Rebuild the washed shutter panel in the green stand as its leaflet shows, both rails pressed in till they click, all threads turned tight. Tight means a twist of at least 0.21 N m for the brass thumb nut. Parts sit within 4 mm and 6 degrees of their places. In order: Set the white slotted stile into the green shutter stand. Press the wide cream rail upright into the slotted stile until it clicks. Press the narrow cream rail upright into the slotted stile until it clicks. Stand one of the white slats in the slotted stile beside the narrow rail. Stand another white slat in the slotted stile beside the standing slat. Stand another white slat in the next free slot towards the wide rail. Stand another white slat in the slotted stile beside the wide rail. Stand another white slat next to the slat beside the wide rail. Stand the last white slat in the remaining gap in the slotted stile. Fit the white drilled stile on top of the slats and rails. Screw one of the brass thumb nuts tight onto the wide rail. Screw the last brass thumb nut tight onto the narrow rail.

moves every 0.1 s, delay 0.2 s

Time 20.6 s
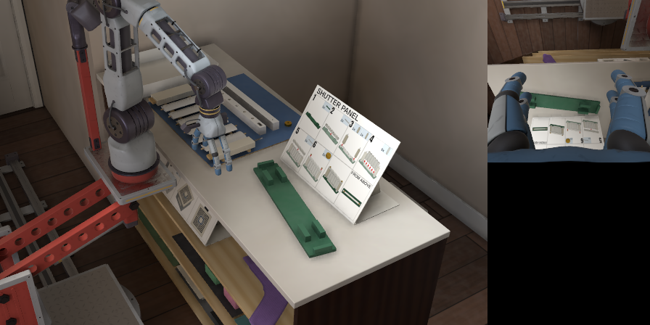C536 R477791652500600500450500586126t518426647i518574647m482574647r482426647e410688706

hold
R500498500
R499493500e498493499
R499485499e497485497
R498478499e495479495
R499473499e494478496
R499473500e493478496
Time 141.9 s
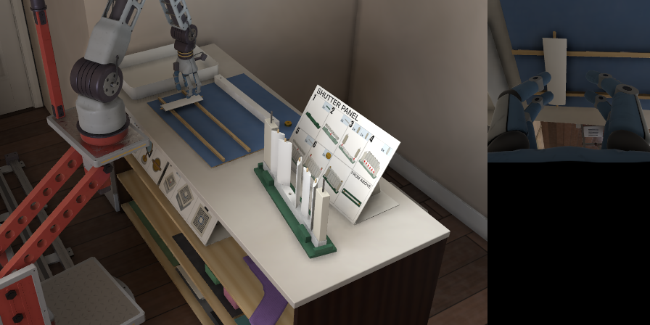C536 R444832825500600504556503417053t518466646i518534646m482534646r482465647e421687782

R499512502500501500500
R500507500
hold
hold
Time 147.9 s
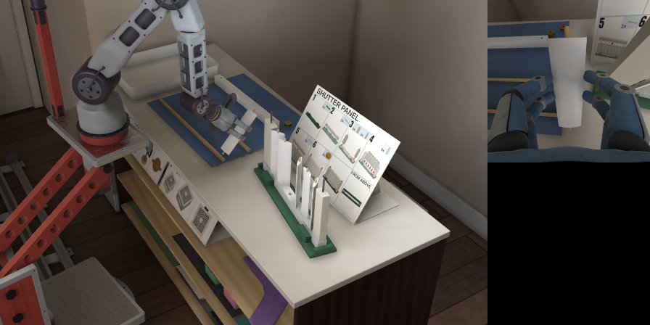C536 R498818729558566548559507419044t518469646i518530646m482530646r482469647e451682701

R513496453508509484500
R522497453506509483500
R527498453506508483500
R528499452506508484500
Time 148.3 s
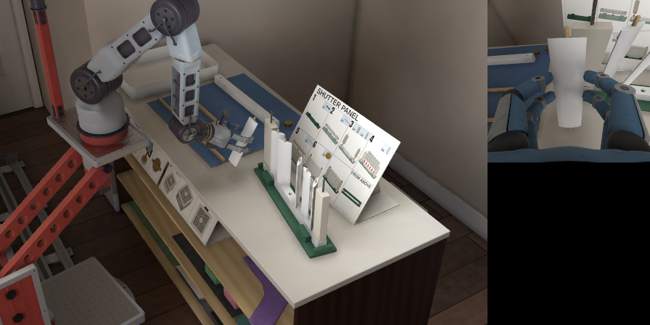C536 R501815709575545548552505415044t518469646i518530646m482530646r482469647e453692679

R527499452506508485500
R526500453505508485500
R524500454504507486500
R522500458504506488500
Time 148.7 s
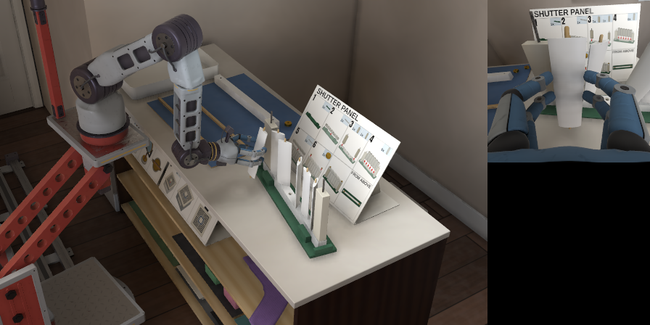C536 R512813689588523542543501410044t518469646i518530646m482530646r482469647e455704665

R522500465504504490500
R522501474503503492500
R523501487502502495500
R522501499
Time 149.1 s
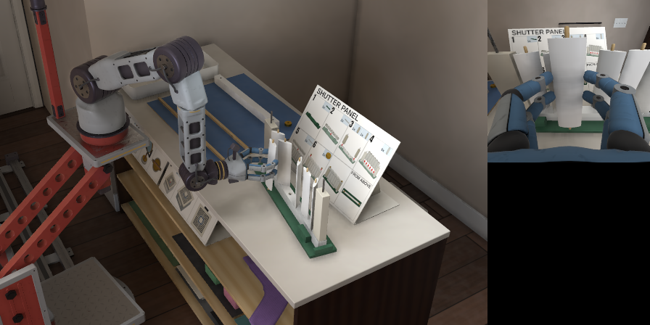C536 R522813672593505536536500407044t518469646i518530646m482530646r482469647e456715656

R520502505
R515501505
R510501504
R505500502
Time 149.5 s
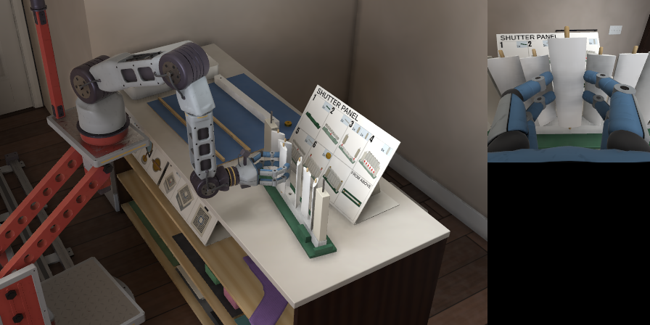C536 R530813670594500535535500406044t518469646i518530646m482530646r482469647e460719657

hold
hold
hold
hold
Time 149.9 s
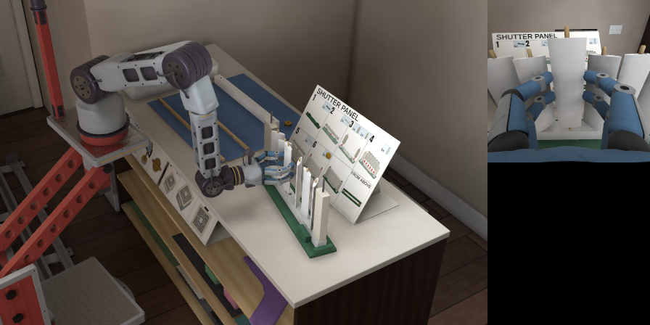C536 R533813671594501535535500406044t518469646i518530646m482530646r482469647e462720659

hold
R503501502
R506502503
R508504505
R508506504500501500500
R506508503
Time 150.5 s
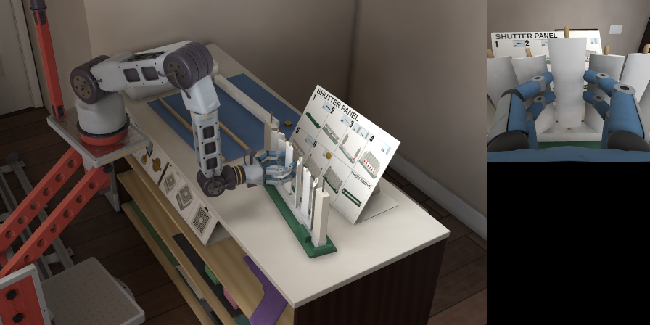C536 R535814672594501535535500406044t518469646i518530646m482530646r482469647e462720659

R502508501
R500509500
R500509500
R500508500
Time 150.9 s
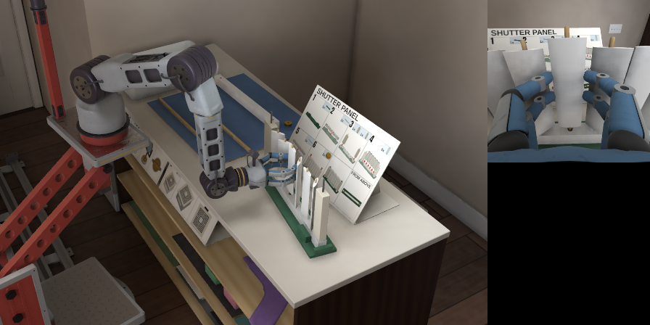C536 R537817672594501534534500406044t518469646i518530646m482530646r482469647e464723661

R500506500
R500504500
hold
hold
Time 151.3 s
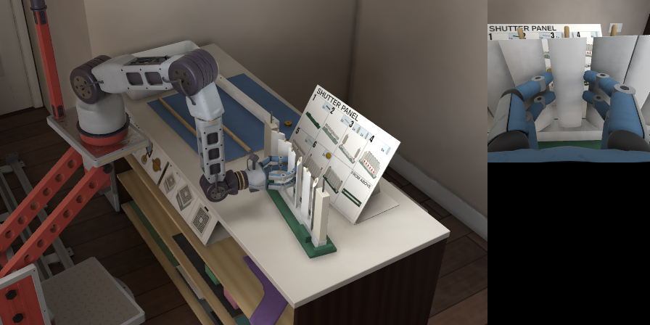C536 R537820672594500534534500406044t518469646i518530646m482530646r482469647e465726660

Rt500503499i500496499m500495499r500505499
Rt499500500i500499500m500499500r500501500
Rt500499500i500501500m500501500r500499500
hold
Rt500499500i500501500m500501500r500499500
Rt500499500i500501500m500501500r500499500
Rt500498500i500502500m500502500r500498500
hold
Rm500502500
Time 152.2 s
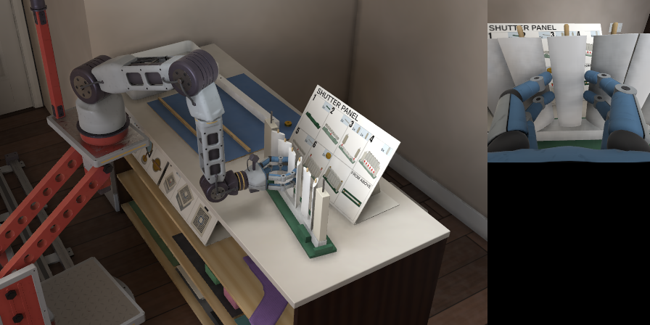C536 R537820672594501534534500406049t518467646i518532646m482532647r482467647e466726660

R499500500
R496500499i500501500
R493499497
R488498495
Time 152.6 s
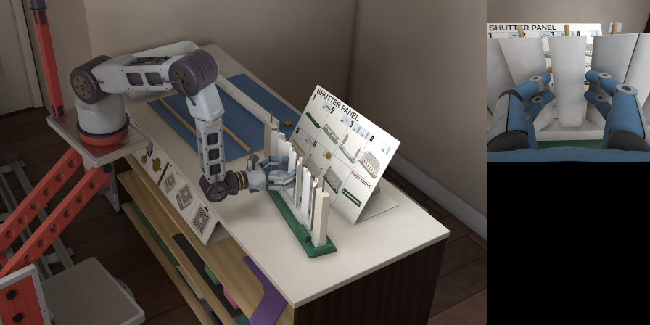C536 R536820672594501534534500406051t518466646i518533646m482534646r482466647e465726660

R482497492499499500500
R479494489497498501500
R479487487494497503500
R483479486489497505500
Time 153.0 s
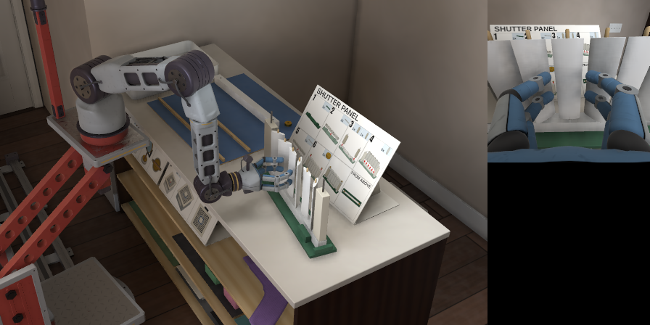C536 R531819670594501534534499406052t518466646i518534646m482534646r482466647e463725657

R488471484483497506500
R495466485477498508500
R500463484472499509500
R506465485467501510500
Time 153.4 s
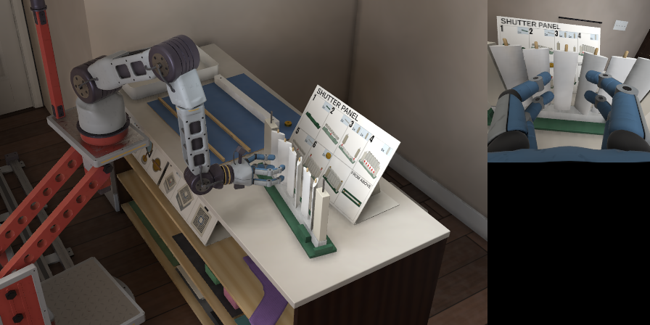C536 R525810664592514536538485409052t518466646i518534646m482534646r482466647e453712654

R510470484463502511500
R513478486461503513500
R514486487462504515500
R515492488463503517500
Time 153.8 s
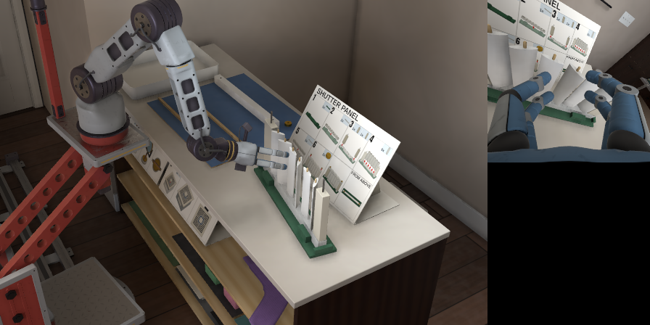C536 R527798657589541522542451424052t518466646i518534646m482534646r482466647e442689667

R516495485464502520500
R517496485467501523500
R516496487473500525500
R514495488478499525500
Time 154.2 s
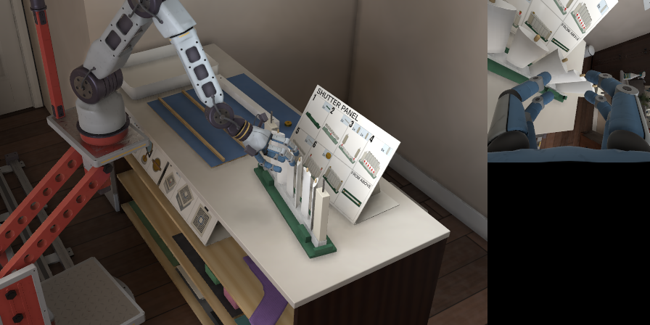C536 R533795651576565492554430453052t518466646i518534646m482534646r482466647e438678683

R510496488485499519500
R507498493493498513500
R504498496498497510500
R505498498500496509500
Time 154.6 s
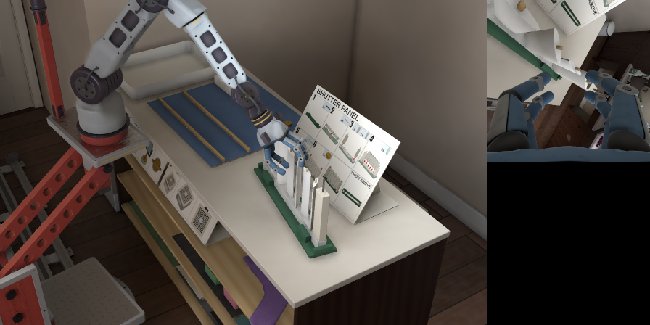C536 R537794646555579473574439472052t518466646i518534646m482534646r482466647e441677690

R504498497499497509500
R504498496498498509500
R503498496498498509500
R503498495498497509500
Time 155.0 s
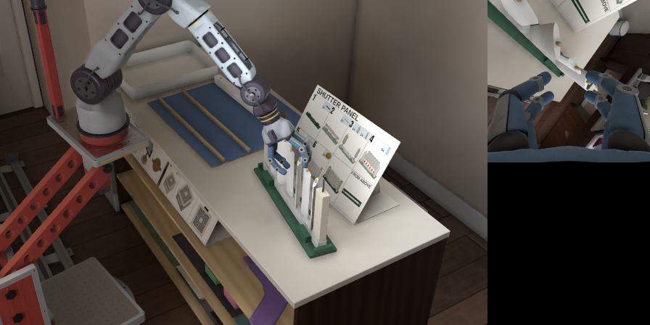C536 R538794645545585474583449477052t518466646i518534646m482534646r482466647e444679690

R508497494501491514500
R515494492504485521500
R520494489508479524500
R522493487510475522500
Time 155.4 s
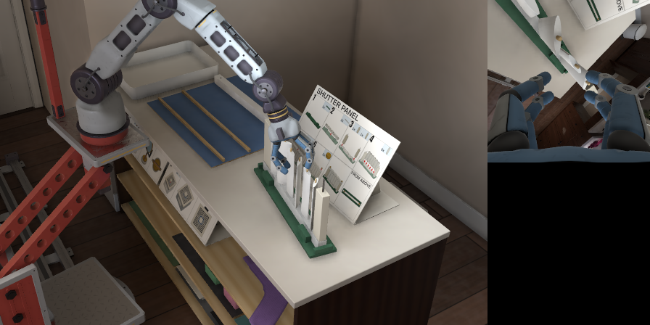C536 R540792643533592477592463484052t518466646i518534646m482534646r482466647e447681690

R520494483511473517500
R519497483509474513500
R515502484506479509500
R512508488502485507500
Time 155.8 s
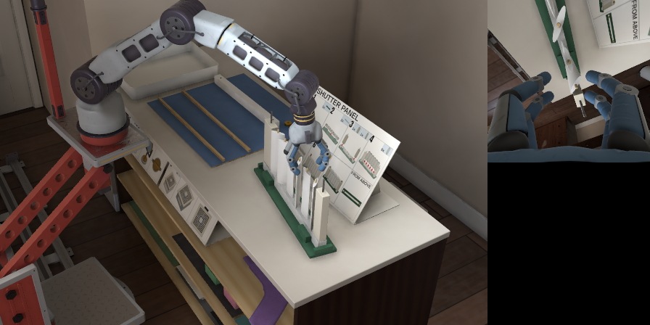C536 R548790638510599496598491515052t518466646i518534646m482534646r482466647e459697681

R507512492500491505500
R505516496499496503500
R502518499499498502500
R501519500
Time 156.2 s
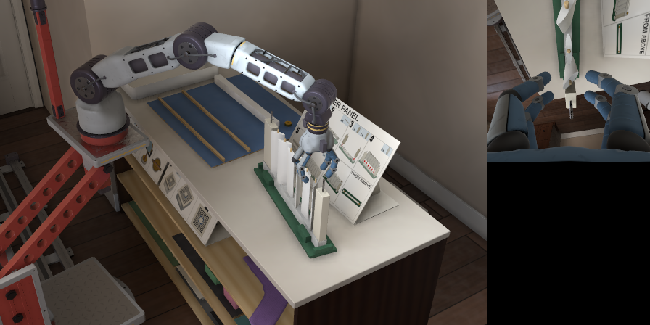C536 R552794634501600501594499533052t518466646i518534646m482534646r482466647e468713675

R500518500500500500500
R500514500
R500509500
R500505500
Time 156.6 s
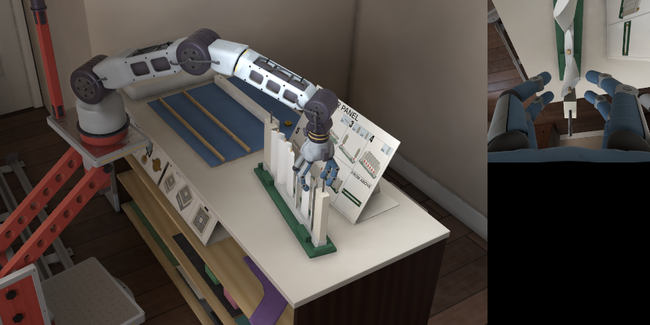C536 R552801633500600500594500534052t518466646i518534646m482534646r482466647e470717674

hold
hold
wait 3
R501500500t500502500i500498500m500498500r500502500
R501499501t500505500i500495500m500495500r500506500
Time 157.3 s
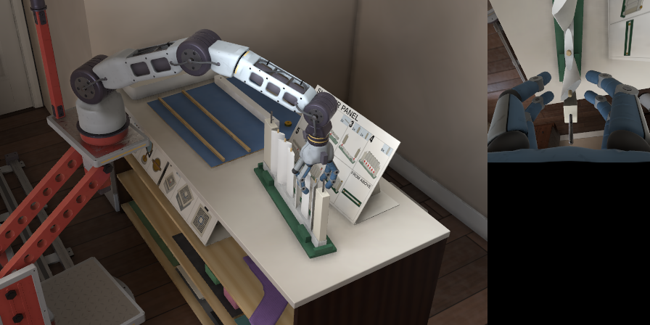C536 R552803633500600500594500534052t518466646i518534646m482534646r482466647e470718674

R501499501t500508500i500492500m500491500r500509500
R500498501t500510500i500490500m500489500r500511500
Rt500511500i500489500m500488500r500511500
Rt500511500i500489500m500488500r500512500
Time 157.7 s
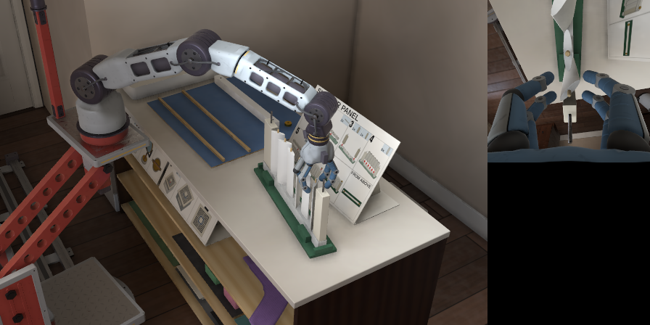C536 R552802634500600500594500534040t518472646i518528646m482528647r482472647e470718674

Rt500510500i500489500m500489500r500507500
Rt500505500i500496500m500495500r500506500
Rt500504500i500496500m500496500r500504500
Rt500502499i500497499m500496498r500505498
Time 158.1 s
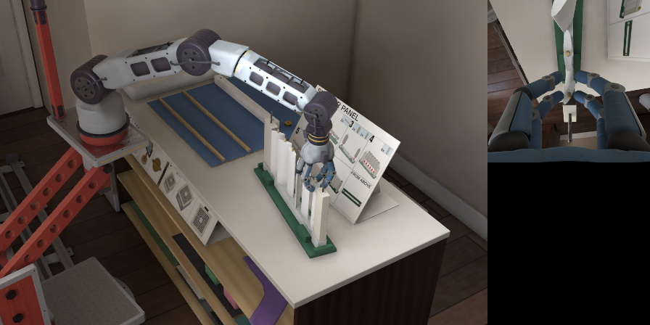C536 R552802634500600500594500534014t518485646i518516646m482515647r482484647e470717674

Rt500504498i500493498m500493497r500507497
Rt501500500i500498500m500500501r500501500
Rt500501501i500499500m500498500r500503500
Rt500502500i500497499m500495498r500506498
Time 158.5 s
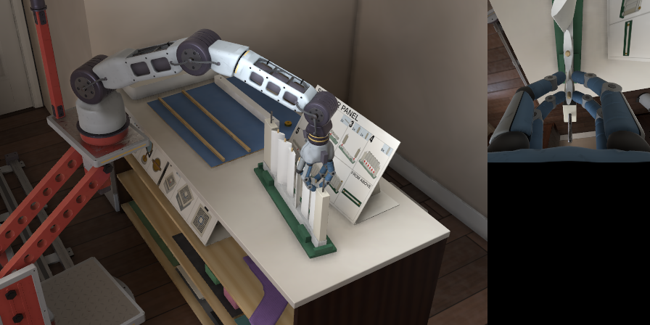C536 R552802634500600500594500534006t518489645i518511645m482511645r482488646e470717674

Rt500499501i500501501m500501500r500499500
Rr500499500
hold
hold
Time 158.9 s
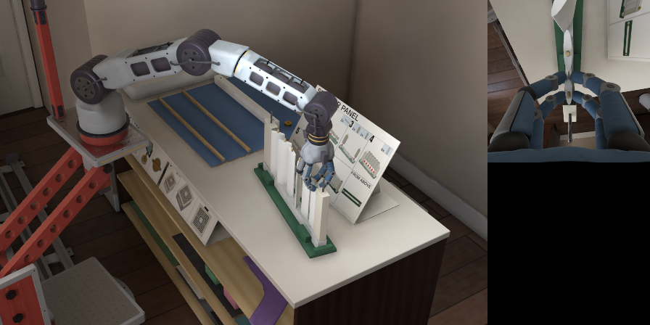C536 R552802634500600500594500534006t518489646i518511646m482512646r482488646e470717674

Rt500496500i500504500m500503500r500497500
R501501500t500493500i500507500m500506500r500493500
R501500500t500491500i500510500m500509500r500490500
R500499500t500490500i500511500m500511500r500489500
R499494500t500491500i500510500m500510500r500490500
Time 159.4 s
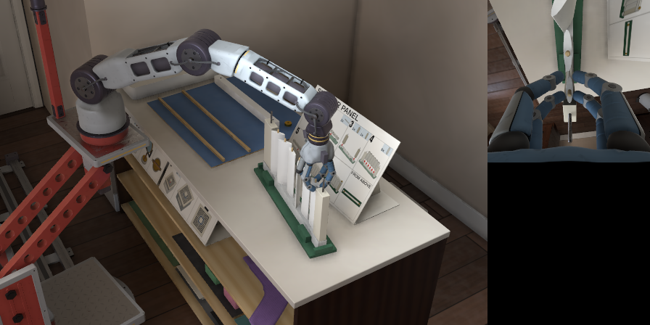C536 R552802634500600500594500534014t518484647i518515646m482515646r482485646e470718674

R499490501
R498484505
R496482512
R490486528
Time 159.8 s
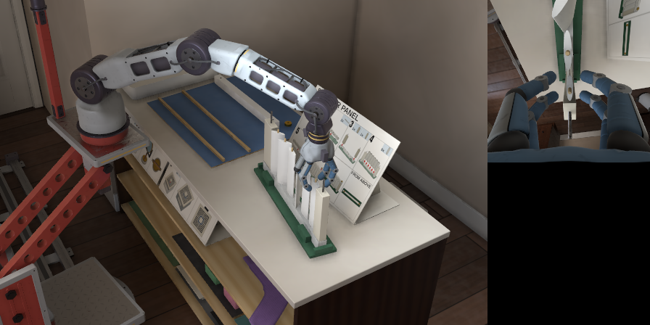C536 R552800634500600500594500534037t518473647i518527647m482526647r482473646e470717675

R485494543
R481499552
R481502550
R486509537500500500500
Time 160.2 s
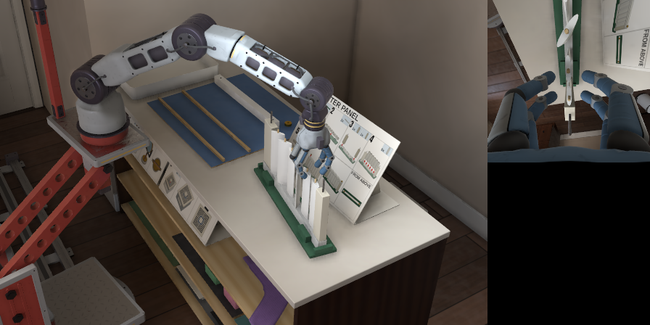C536 R549795644500600500594500534039t518472647i518528647m482528647r482472646e466706681

R492516522
R497518509
R499513503
R500507499
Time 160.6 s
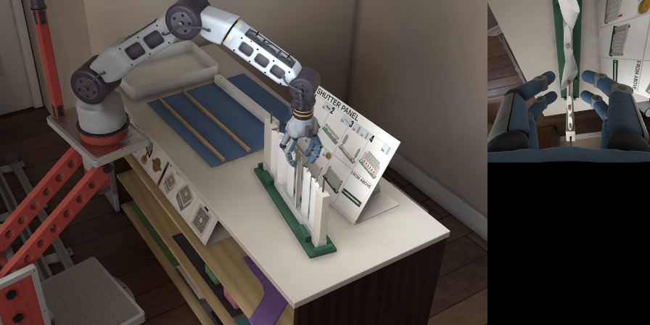C536 R543799659500600500594500534039t518472647i518528647m482528647r482472646e462697689

R500503499
hold
hold
hold
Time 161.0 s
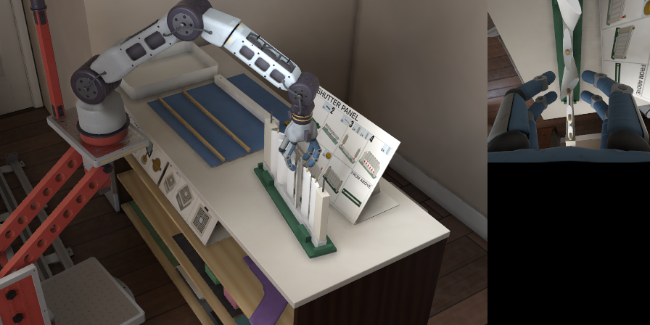C536 R543802660500600500594500534039t518472647i518528647m482528647r482472646e463698689

Rt500503500i500498500m500498500r500501500
R500501500t500506500i500495500m500495500r500505500
Rt500509500i500492500m500492500r500508500
Rt500510500i500490500m500490500r500510500
Rt500506500i500489500m500489500r500511500
Rt500506500i500495500m500495500r500505500
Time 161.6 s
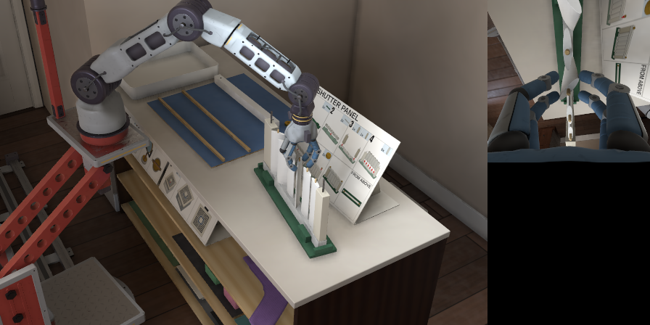C536 R543802660500600500594500534026t518480647i518522647m482522647r482477646e463698689

Ri500495500m500495500r500505500
Rt500503499i500496499m500496499r500503499
Rt500505498i500492498m500492498r500507498
Rt500501500i500499500m500499500r500502500
